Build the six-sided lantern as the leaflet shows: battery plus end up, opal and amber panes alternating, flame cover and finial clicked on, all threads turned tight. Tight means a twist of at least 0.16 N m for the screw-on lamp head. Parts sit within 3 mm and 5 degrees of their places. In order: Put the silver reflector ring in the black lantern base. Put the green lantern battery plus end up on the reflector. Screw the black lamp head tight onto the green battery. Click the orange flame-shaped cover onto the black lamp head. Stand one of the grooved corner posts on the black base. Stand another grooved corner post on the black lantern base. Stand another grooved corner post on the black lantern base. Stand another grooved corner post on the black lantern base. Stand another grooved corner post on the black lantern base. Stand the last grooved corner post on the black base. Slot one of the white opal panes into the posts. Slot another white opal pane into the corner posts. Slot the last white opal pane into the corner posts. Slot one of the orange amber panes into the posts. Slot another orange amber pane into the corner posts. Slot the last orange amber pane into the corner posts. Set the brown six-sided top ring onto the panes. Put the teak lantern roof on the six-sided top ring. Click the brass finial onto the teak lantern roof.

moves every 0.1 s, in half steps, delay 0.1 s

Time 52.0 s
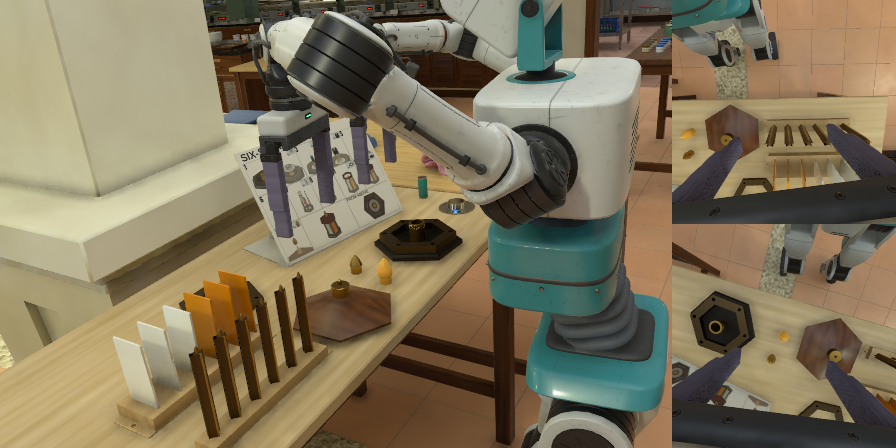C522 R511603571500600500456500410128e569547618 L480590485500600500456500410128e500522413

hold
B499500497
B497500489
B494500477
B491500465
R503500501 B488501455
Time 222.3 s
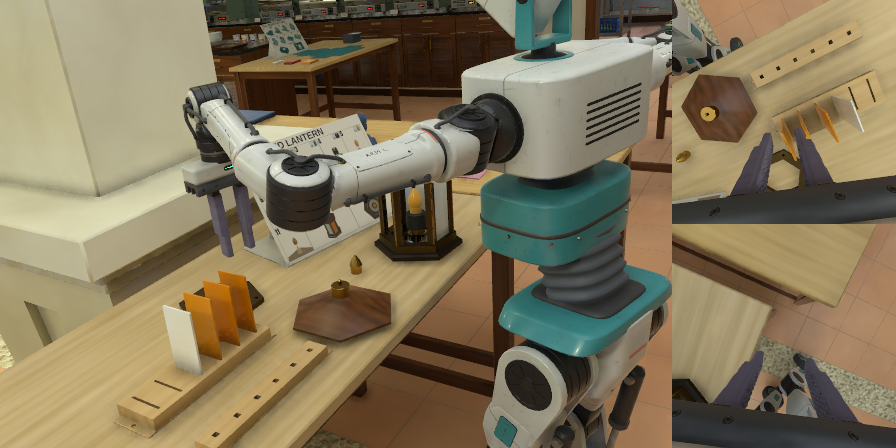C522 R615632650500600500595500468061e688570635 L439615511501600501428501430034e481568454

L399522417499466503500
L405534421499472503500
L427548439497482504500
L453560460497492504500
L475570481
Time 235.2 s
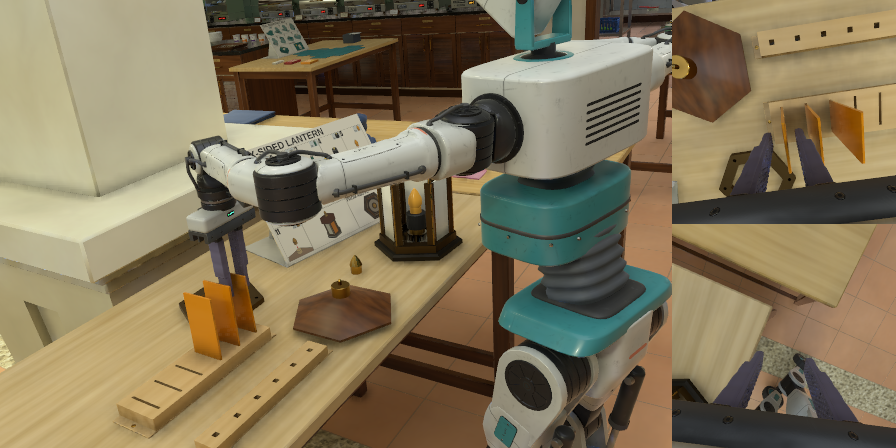C522 R615632650500600500595500468061e688570635 L437639525500600500445500416028e477569460

hold
hold
hold
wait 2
L500480500
L500458500
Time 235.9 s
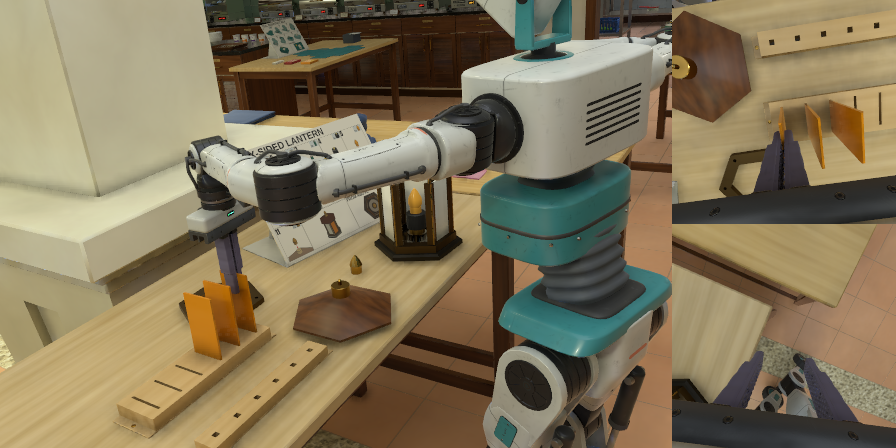C522 R615632650500600500595500468061e688570635 L437638525500600500445500416003e477569460

L504438505
L512428512
L535426532498504501500e492482517
L560430551497508499500e488478526
L576438568499510498500e482476537
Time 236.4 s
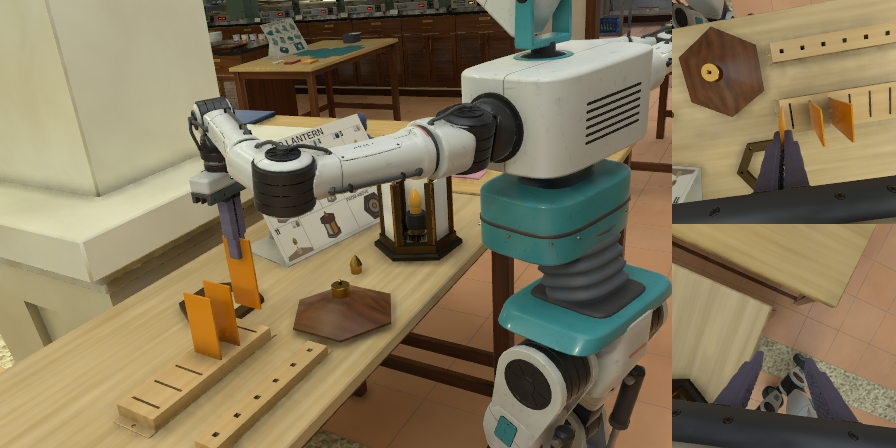C522 R615632650500600500595500468061e688570635 L445619531499600500443500418003e475565464

L584448575499514498500e480472547
L588454578499516498500
L588456578502516499500
L589458580502516499500
L590458579501518497500
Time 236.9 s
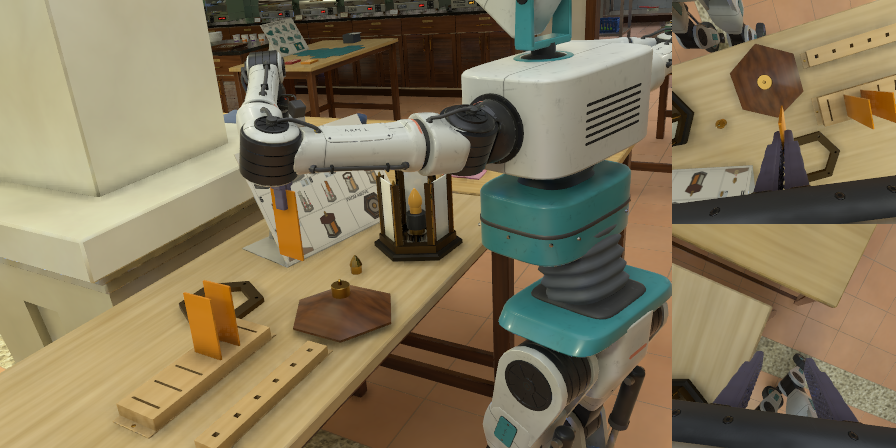C522 R615632650500600500595500468061e688570635 L468606552499600500432499427003e470557479

L589458580501518497500
L589456580501516497500e498454589
L589456580502516499500
L587456581502518499500
L587456581502518499500
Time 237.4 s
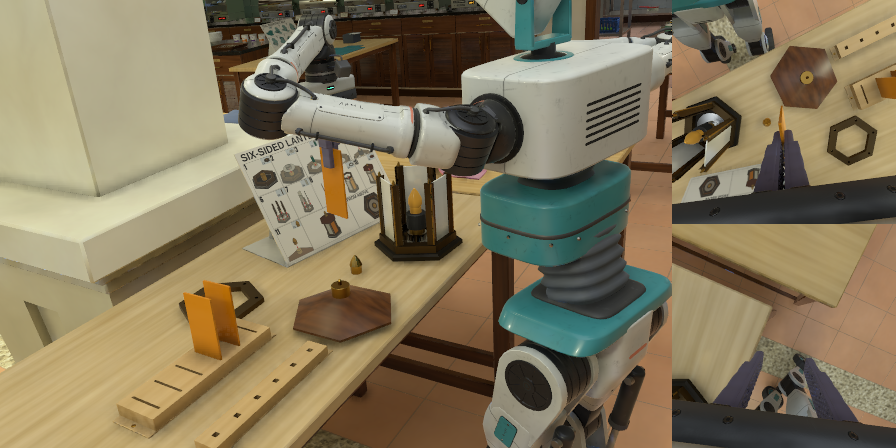C522 R615632650501600500595500468061e688570635 L492594574499600500421499439003e470545505

L589458580502516499500e531456598
L590464579502516499500e539458597
L591470581500516500500e546466598
L592482583502518499500e553476599
L594492582502518499500e560482594
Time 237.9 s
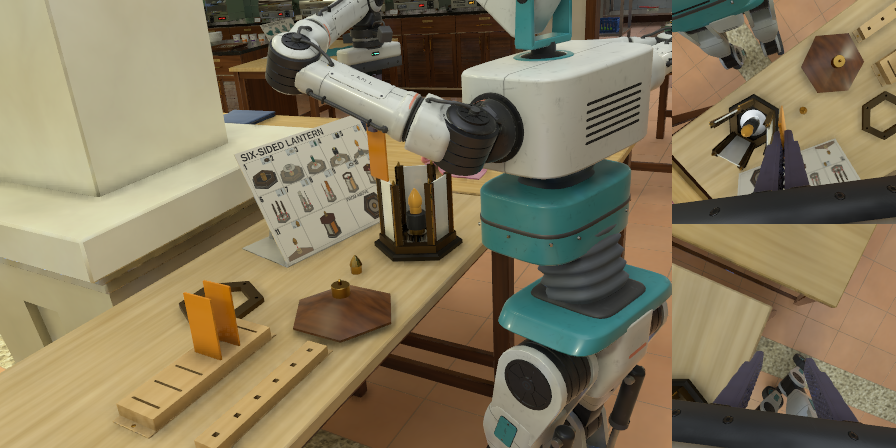C522 R615632650501600500595500468061e688570635 L517585596500600499412499452003e482535533

L596502581502516499500e565492591
L596510581502514499500e571496586
L591518576502512499500
L583518569502508499500
L562514552503504501500
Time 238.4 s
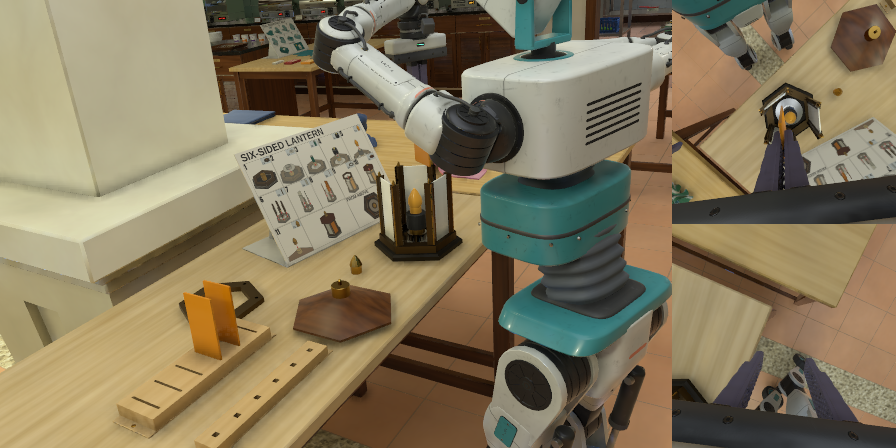C522 R615632650501600500595499468061e688570635 L543588616500600499407499464003e502535556

L540510532503502501500
L519506517
L506502508
hold
L500500500
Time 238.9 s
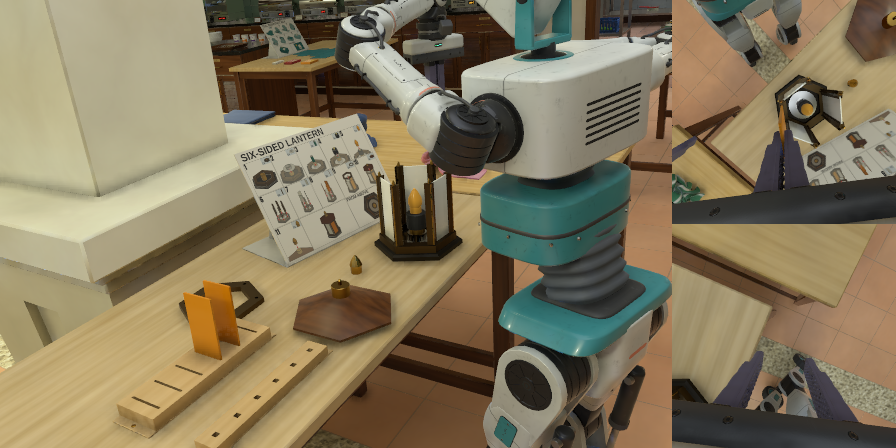C522 R615632650500600500595500468061e688570635 L549589621500600500407500464003e508536560

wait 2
L500502500
L500508500
L499512498
L499512498
L500510500501500497500
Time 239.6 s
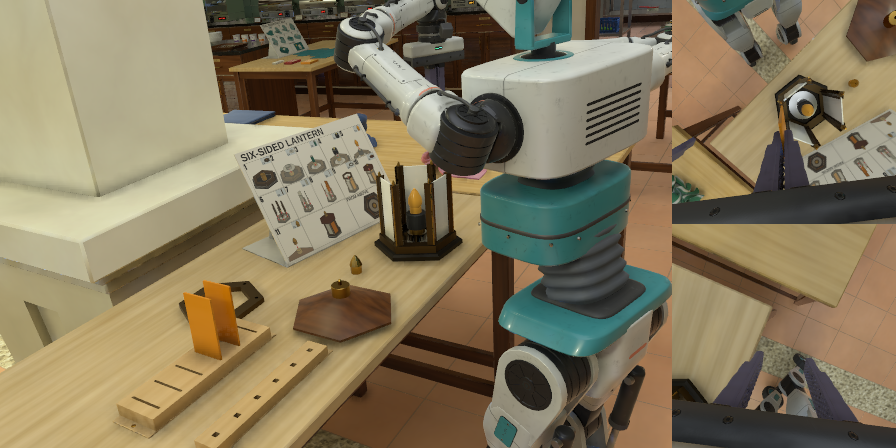C522 R615632650500600500595500468061e688570635 L549591621500600500407500464003e507537560

L500510500
L500510500
L500510500
L500508500
L500508500e499498498
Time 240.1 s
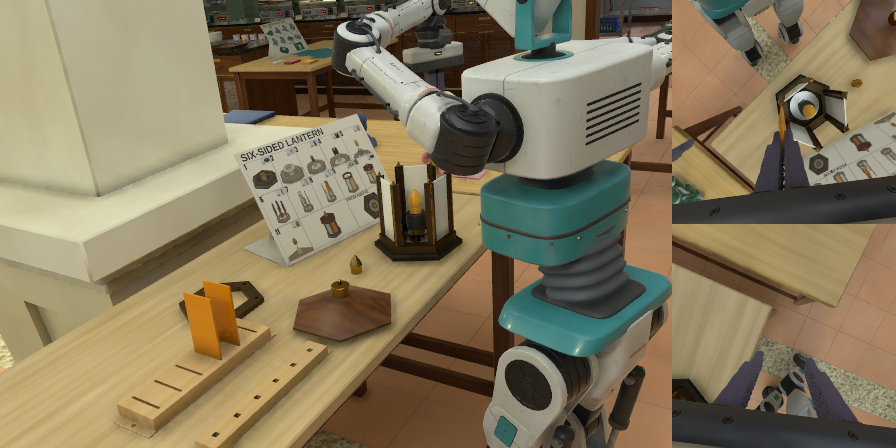C522 R615632650500600500595500468061e688570635 L549594621501600500407501464003e505538560

L500510500e502496499
L500508500
hold
hold
L500520500
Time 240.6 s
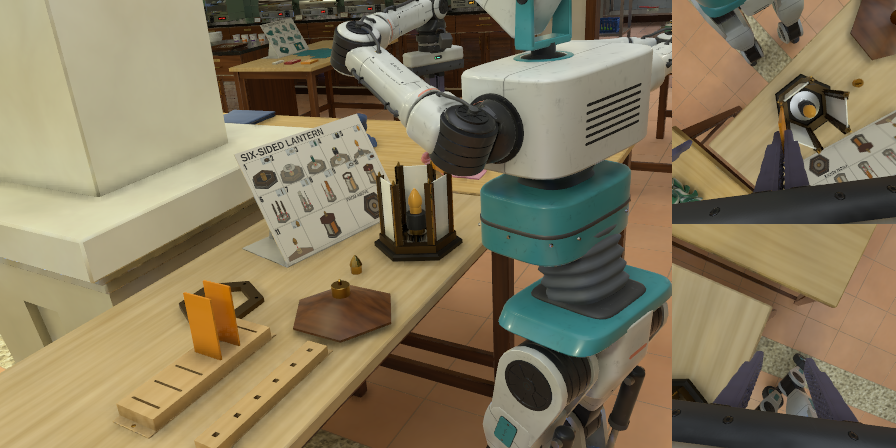C522 R615632650500600500595500468061e688570635 L549596621501600500407501464003e505538560

L500544500
L500568500
L500584500
L500592500
L500592500e491538509
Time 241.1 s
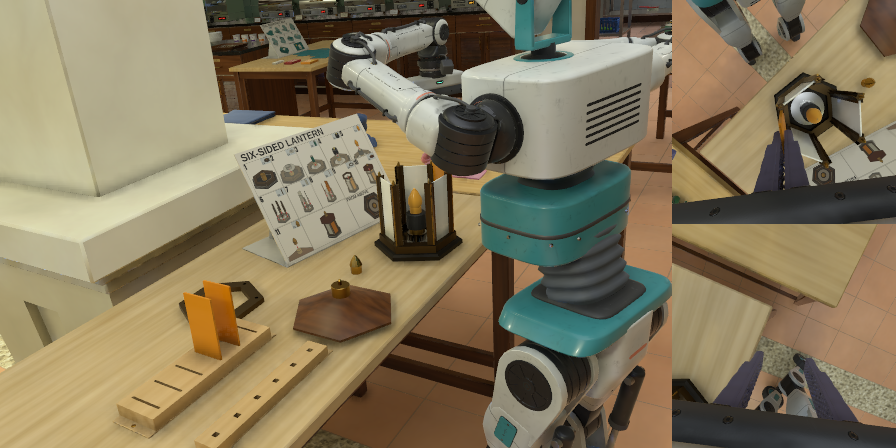C522 R615632650500600500595500468061e688570635 L549615621501600500407501464003e502547562

L500580500
L500564500
L500544500
L499528498
L502514499
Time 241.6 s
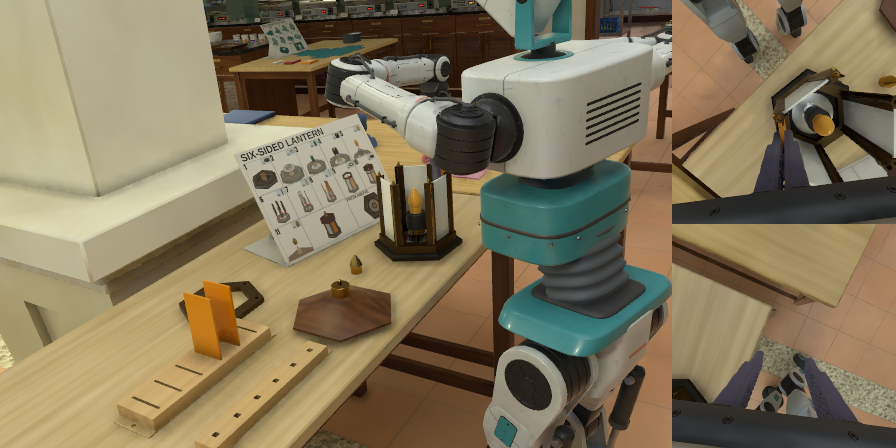C522 R615632650500600500595500468061e688570635 L549630621501600500407501464003e501555563

hold
hold
hold
L499500498500500500515
hold
hold
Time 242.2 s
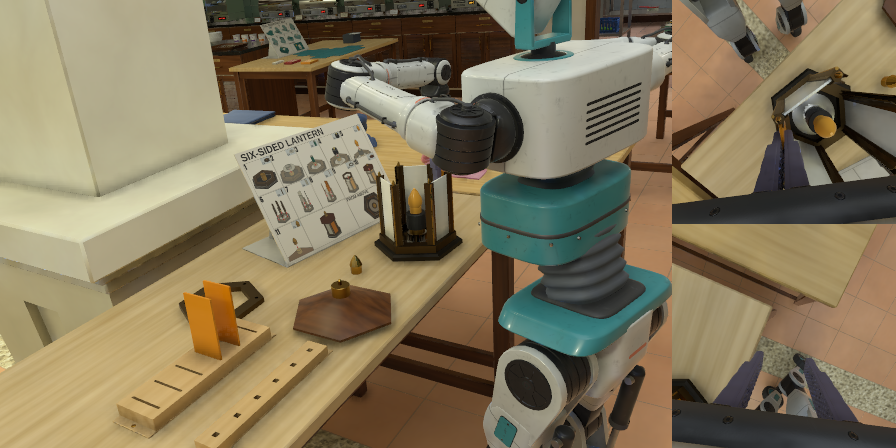C522 R615632650500600500595500468061e688570635 L549631621500600501407501464003e501555563

hold
L500500500
hold
hold
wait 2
L500478500
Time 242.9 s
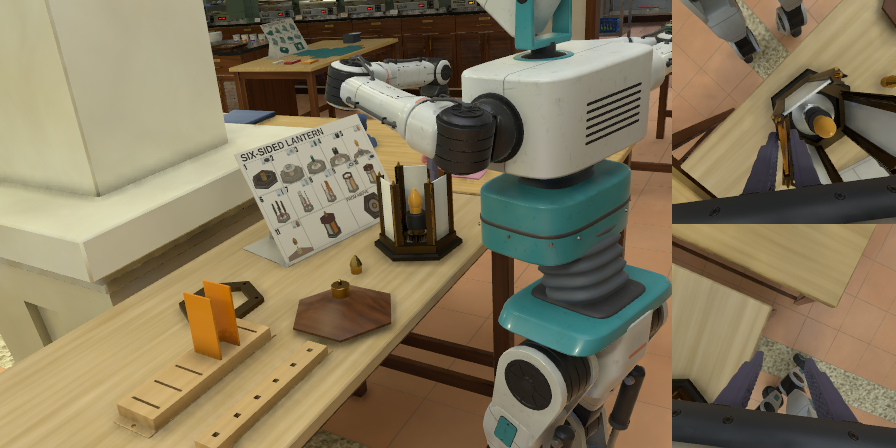C522 R615632650500600500595500468061e688570635 L549631621500600500407501464018e501555563

L500454500
L496432497
L489424492500500500516e498458486
L469428472500498500500e478454466
L443442449498496501500
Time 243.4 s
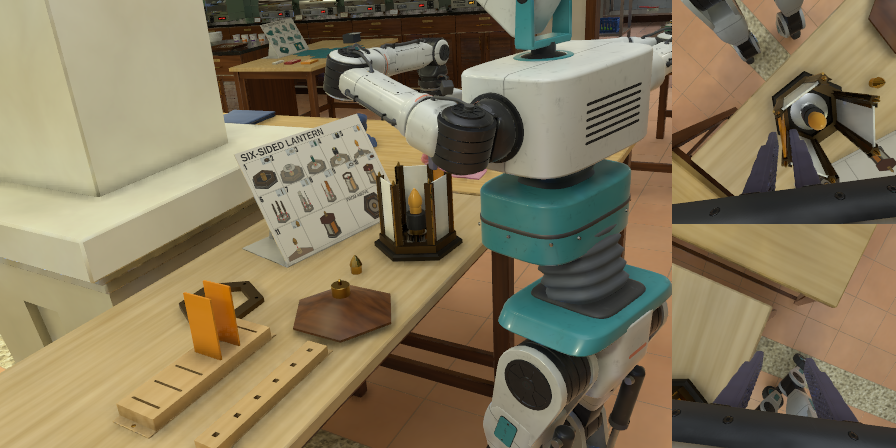C522 R615632650500600500595500468061e688570635 L547616620500600501407501464018e499546559

L420458429498492501500
L408472417500488500500
L403484411500484500500e424494399
L402492409497482499500e432500393
L402500409497484499500e442510390
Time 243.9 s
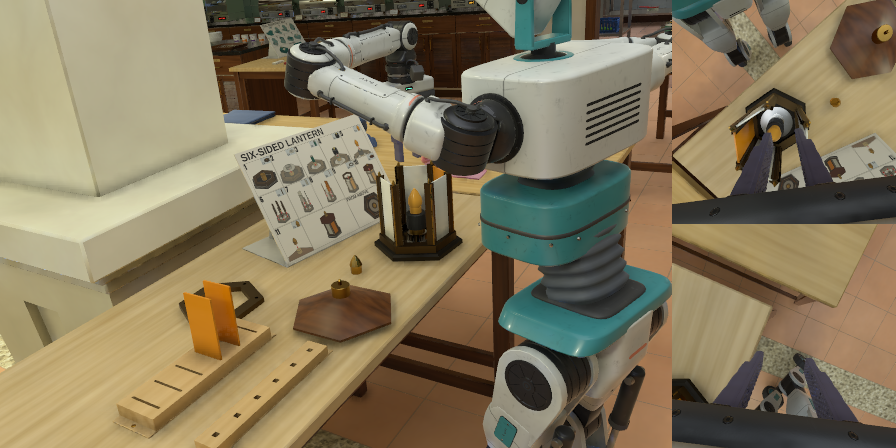C522 R615632650500600500595500468061e688570635 L524607599500600502411501455034e479543534

L400504410498484501500e451516386
L400508410496482502500e460524386
L402510409496482500500e470526386
L400514410497484499500e480530383
L400512410498484501500e490532385
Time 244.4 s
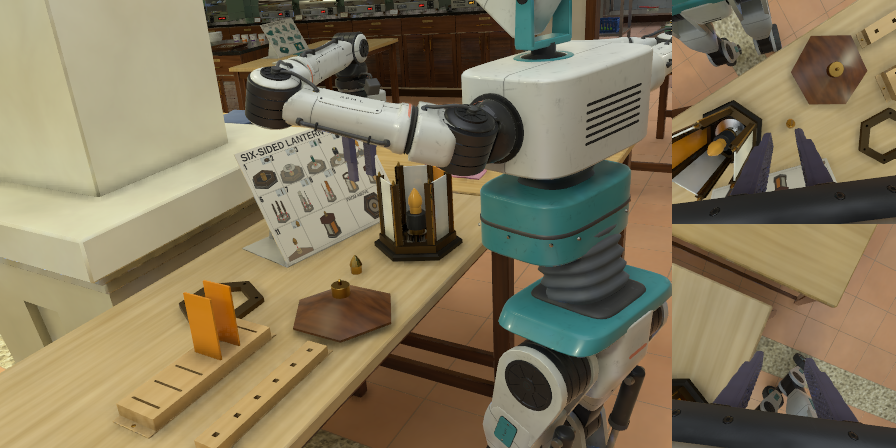C522 R615632650500600500595500468061e688570635 L497608575501600501419501441034e468550501

L401510407498484501500e502530391
L400508410498482501500
L400508410496482502500
L400510410496484502500
L401510412498484501500
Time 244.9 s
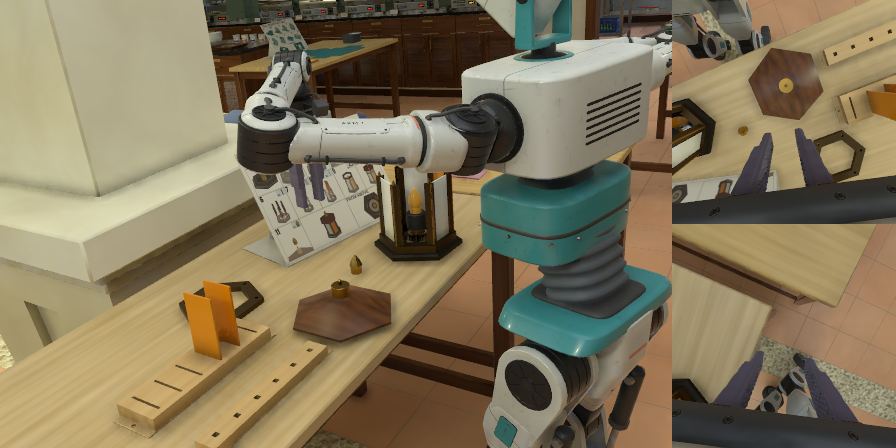C522 R615632650500600500595500468061e688570635 L470610550501600501429501429034e471559474

L401512412499482503500
L400516410499482503500
L401522412498484501500
L404532413498486501500
L408542417497488504500
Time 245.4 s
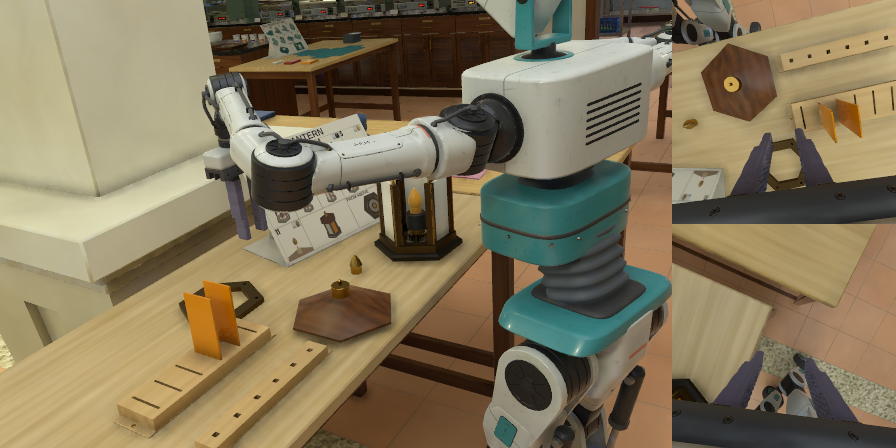C522 R615632650500600500595500468061e688570635 L444615527501600501441502419034e477566460

L428554437497492504500
L452564459
L475574479
L490576494
L497560499
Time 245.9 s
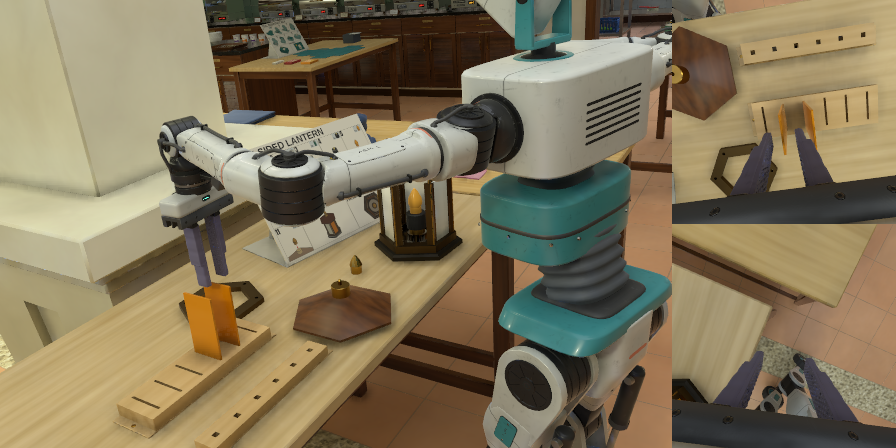C522 R615632650500600500595500468061e688570635 L430629514501600500445500417034e479568457

L500540500
L501520502
hold
L500500500
hold
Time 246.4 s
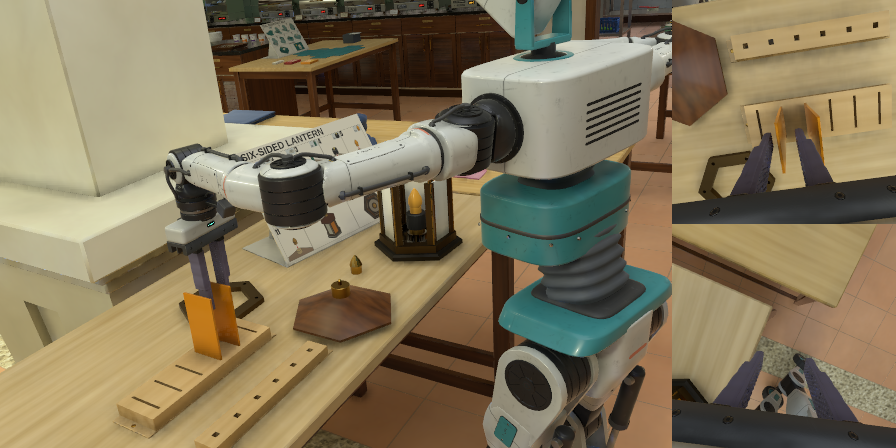C522 R615632650500600500595500468061e688570635 L430639514500600500445500417034e479569457

L500500500500498500466
hold
hold
hold
hold
hold
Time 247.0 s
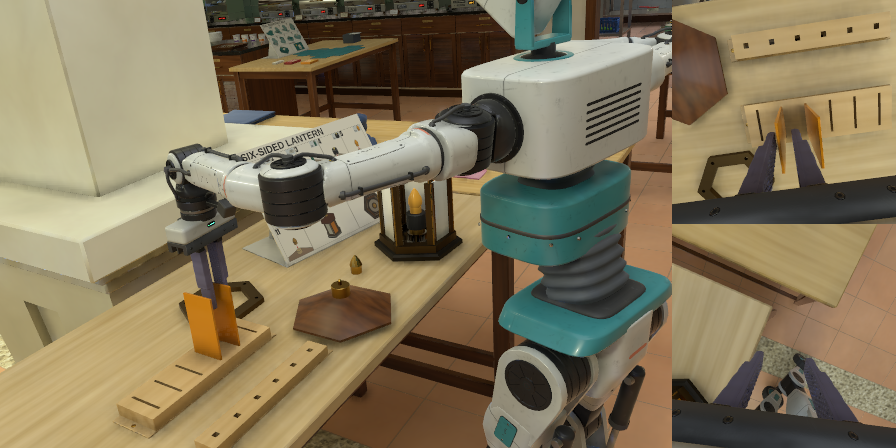C522 R615632650500600500595500468061e688570635 L430639514500600500446500416004e479569457

hold
hold
L500478500
L500452500
L505432506500502500500
L516426519500504500500
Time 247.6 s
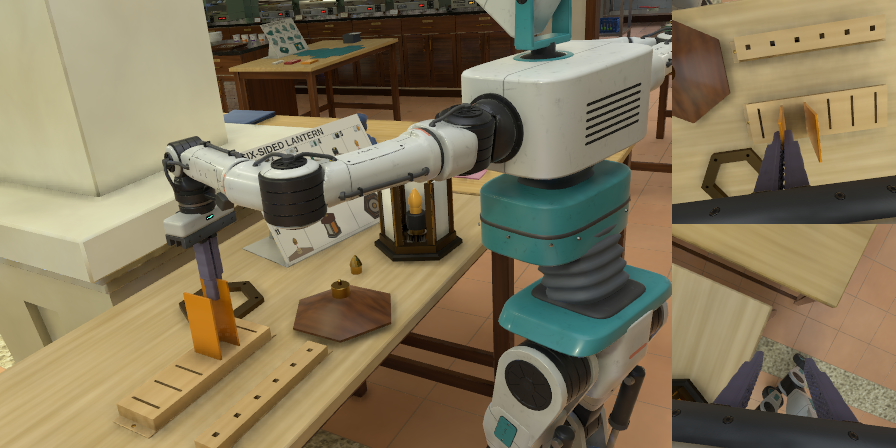C522 R615632650500600500595500468061e688570635 L430632514500600500446500416003e479569457

L536424547500514500500
L556428571499524498500e482476533
L568436587499534498500e478470543
L573446594500542500500e476468551
L576452597500548500500e476468558
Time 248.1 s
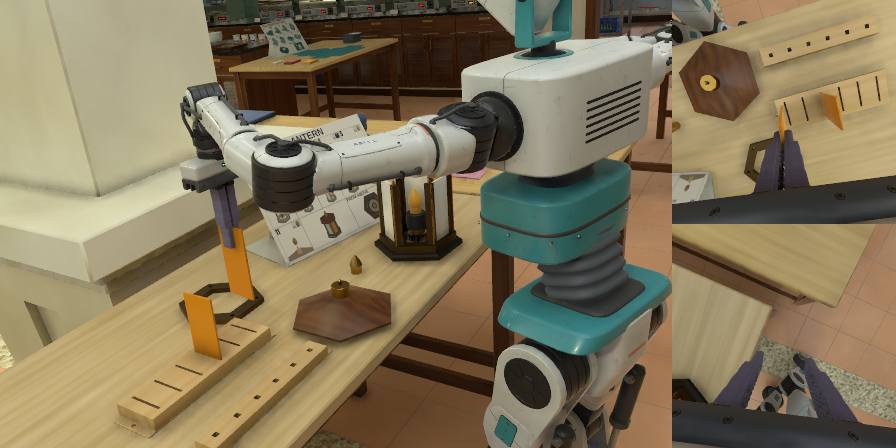C522 R615632650501600500595499468061e688570635 L443613531500600500429500430003e474562466

L577456598499550498500e476466567
L579460598501548497500e479464576
L580462599501548497500e483462581
L578462600502548499500e488462587
L578464600502548499500e494462596
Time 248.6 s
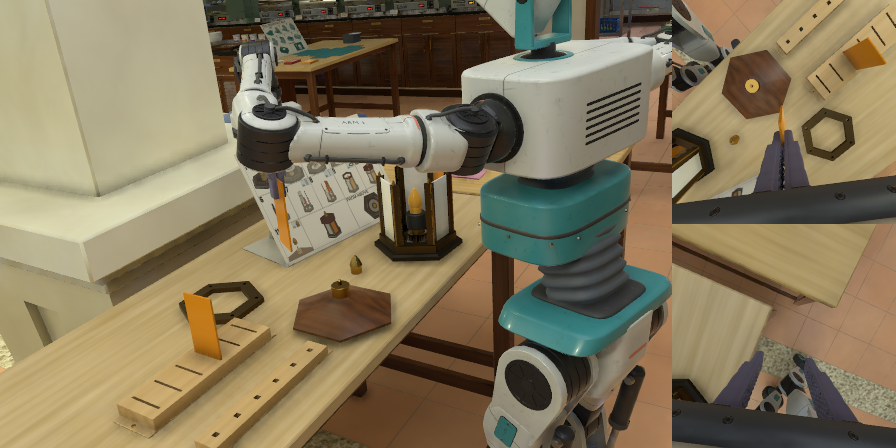C522 R615632650500600500595500468061e688570635 L465602558500600499405500469003e469552488

L578464600502548499500e502464598
L578462600502548499500e511464603
L577462598500548500500e519466606
L577464598500548500500e528468606
L578468600502546499500e537474606
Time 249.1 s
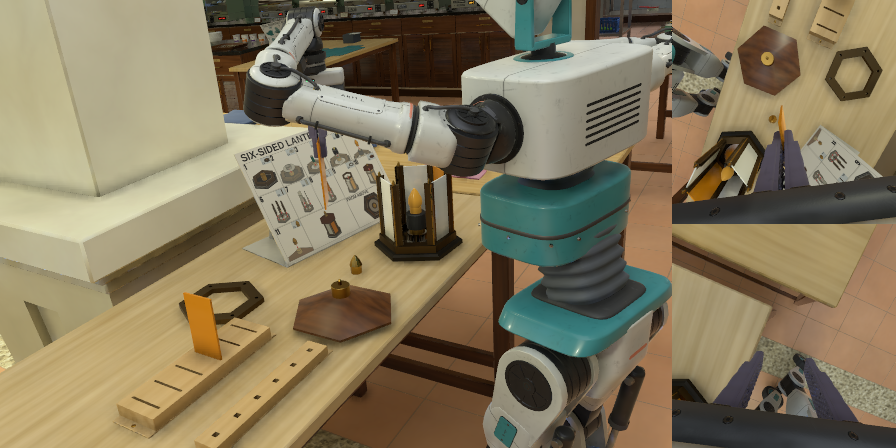C522 R615632650500600500595500468061e688570635 L486591585500600499401500515003e473542518

L579468602502546499500e546478602
L579474602502548499500e556482604
L579484602503546501500e564488603
L578502600503538501500e569498596
L572516592503526501500e571504584
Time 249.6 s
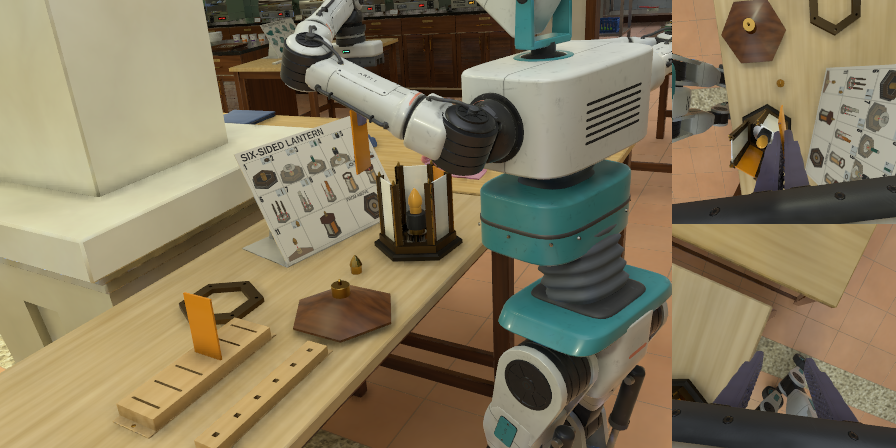C522 R615632650501600500595500468061e688570635 L508585613500600499417501555003e490538547

L552522568503514501500
L532518545503506501500
L513512523
L505506511502500499500
hold
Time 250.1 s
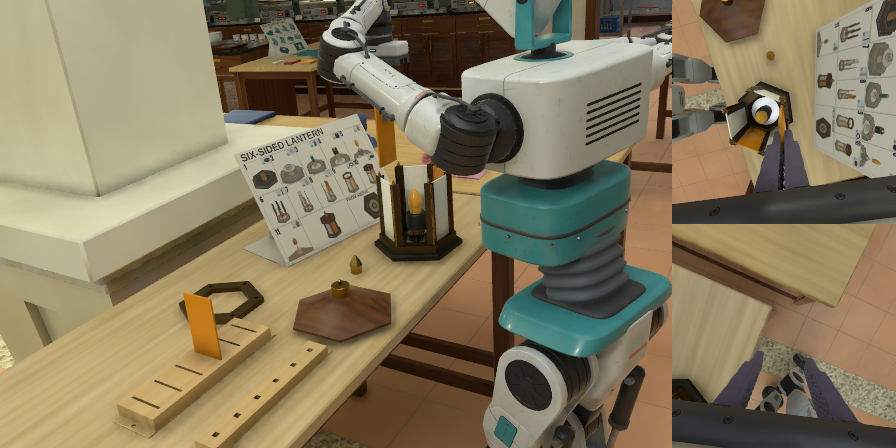C522 R615632650500600500595500468061e688570635 L519589626500600500423500563003e499540556

hold
hold
L499502498
L500506500
L500510500
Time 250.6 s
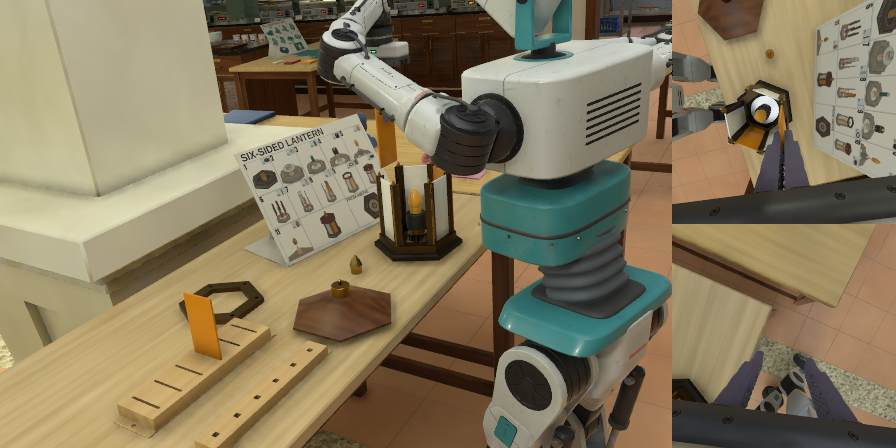C522 R615632650500600500595500468061e688570635 L519590626500600500423500563003e499540556

L500512500
L500512500
L500510500
L498510501
L498510501
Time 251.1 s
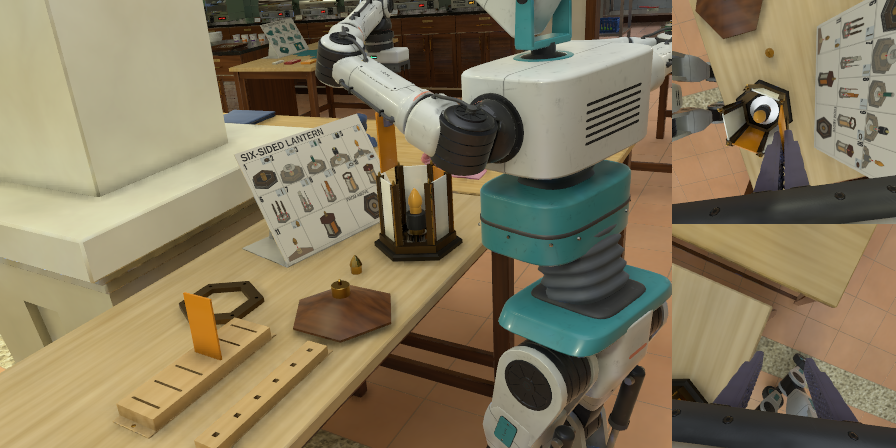C522 R615632650500600500595500468061e688570635 L519593626500600500423500563003e498542556

L500510500
L500508500
L500508500
L500506500
hold
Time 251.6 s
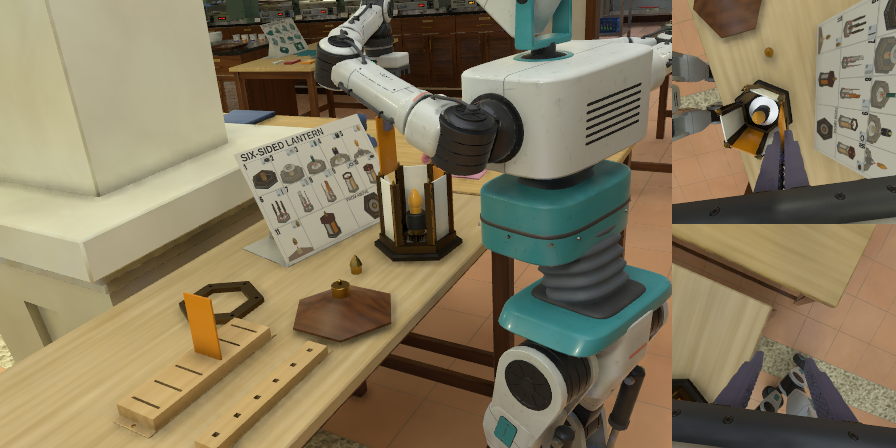C522 R615632650500600500595500468061e688570635 L519596626500600500423500563003e497543556

hold
L502504499
L500520500
L500542500
L500568500e486524498
L500586500
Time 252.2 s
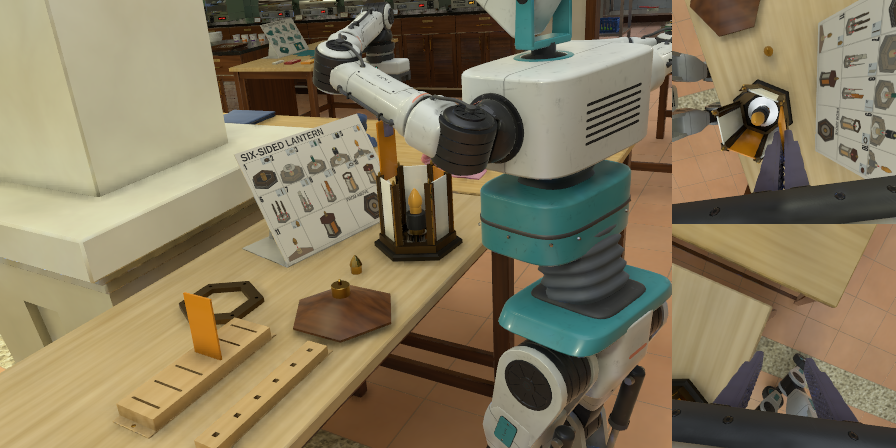C522 R615632650500600500595500468061e688570635 L520602627500600500423500563003e495547556

L500592500
L500592500
L499580498
L499564498
L500544500
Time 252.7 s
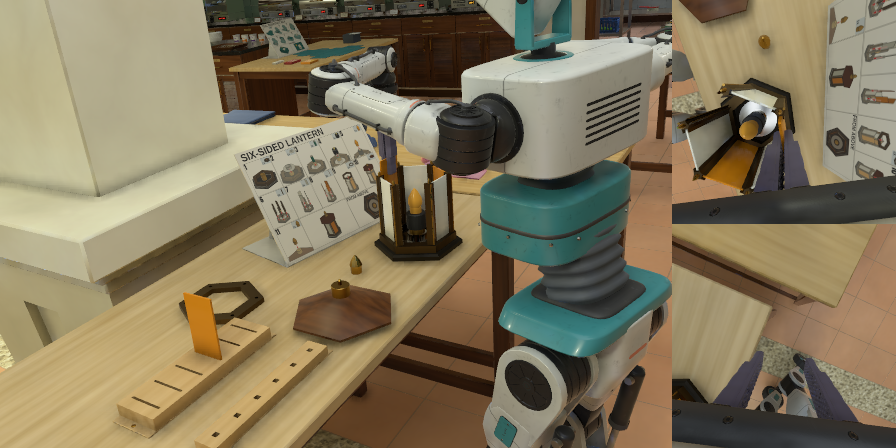C522 R615632650500600500595500468061e688570635 L519626626500600500423500563003e491558557

L500530500
L500514500
L500504500
hold
hold
L500500500500500500515
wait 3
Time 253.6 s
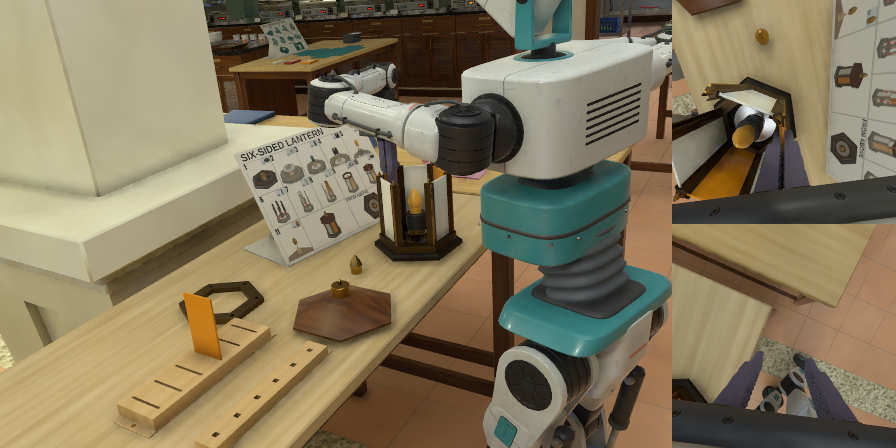C522 R615632650500600500595500468061e688570635 L519631626500600500423500563003e491561557

hold
hold
hold
hold
L500478500e501484497
L500454500e504472498
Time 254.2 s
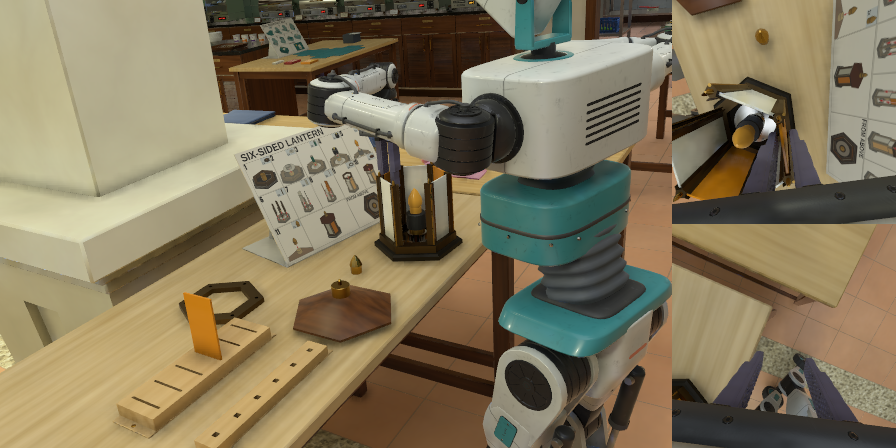C522 R615632650500600500595500468061e688570635 L519630626500600500423500563018e491559557

L499434498e505464496
L494424492500498500516e499462489
L476428467500494500500e479464470
L457442443500488500500e458468444
L437460419500476500500e444476423
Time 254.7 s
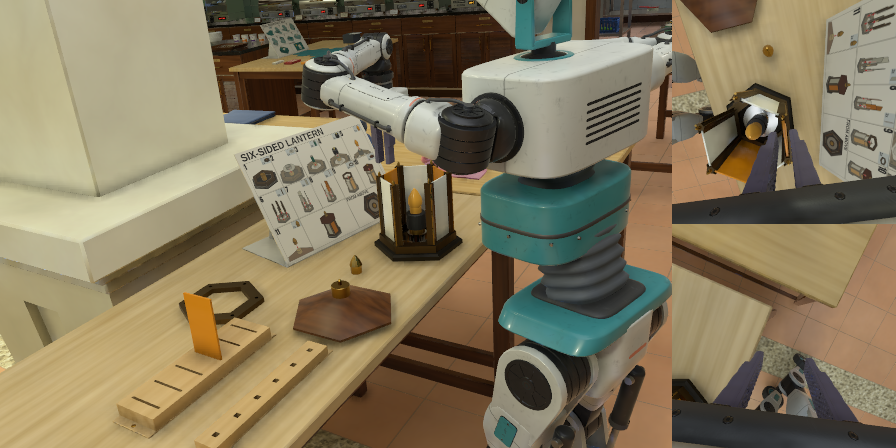C522 R615632650500600500595500468061e688570635 L514612620500600501420499559019e487550549

L426472404500466500500e438484406
L421484398497460499500e440496396
L420494396497458499500e449500391
L420500396497456499500
L420504396497454499500
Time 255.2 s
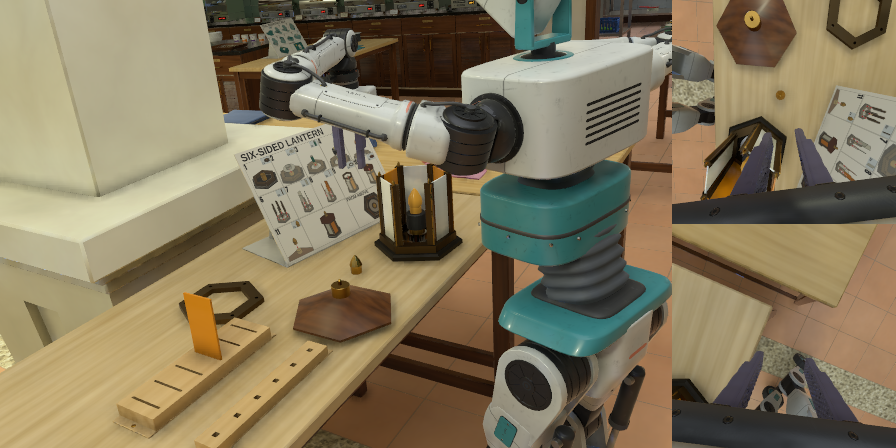C522 R615632650500600500595500468061e688570635 L493607593500600501404500527034e472548521

L420508396497454499500
L420512396498456501500
L420514396498456501500e494520392
L421514398497456499500e502520397
L421512398497456499500e509524403
